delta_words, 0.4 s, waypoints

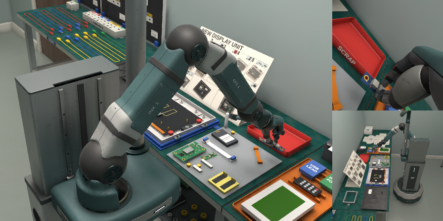R 404 796 1095, 25 97 2, 74 -21 64, 2, tips 16 34 124, 16 57 126, 7 44 67. Base. Camera 900, 2 53 85, 100 -4 0

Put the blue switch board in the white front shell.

R right 0 tipaway 0 close 2t501504499i501495499m500500500 B426500501
